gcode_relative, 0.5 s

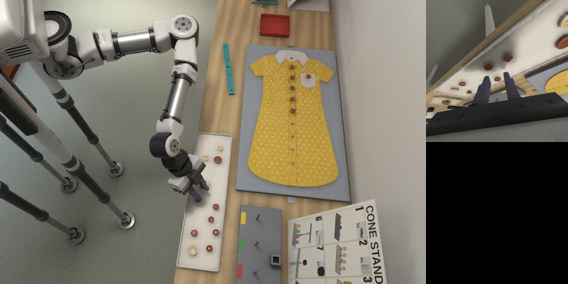R 514 -437 48, 30 -40 -87, 79 61 0, 30. Base. Camera 438 -766 984, 16 46 -88, 94 -33 0

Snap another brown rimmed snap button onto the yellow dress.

G91 G1 X-11.4 Y-6.0 Z-8.5 A0.1 B0.1 C-0.8 S29.5
